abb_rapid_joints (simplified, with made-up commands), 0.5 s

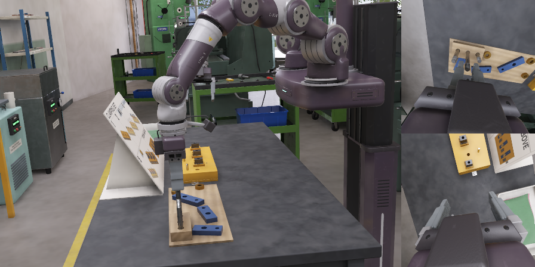R joints 37 28 35 81 31 55 -149, 411 -336 203, 7 48 -87, 100 -3 6, 94. L joints 31 59 7 72 0 42 -28, 492 446 131, -1 0 -100, 5 -100 0, 22. Torso joints 816. Base. Camera 445 1486 506, -2 -97 -24, -100 3 -6
T_ROB_R: MoveAbsJ [37.5,28.4,35.0,81.0,31.4,54.8,-149.2], v10, fine, tool0;
T_ROB_R: g_MoveTo 93.8;
T_ROB_L: MoveAbsJ [30.9,59.1,7.2,71.7,-0.1,42.2,-28.0], v10, fine, tool0;
T_ROB_L: g_MoveTo 22.2;
Set_torso [816.2];
Set_base [0.0,0.0,0.0];

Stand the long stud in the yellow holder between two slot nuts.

T_ROB_L: MoveAbsJ [30.8,61.2,7.7,70.5,-0.1,40.8,-27.9], v40, fine, tool0;
Set_base [-0.2,0.0,0.0];
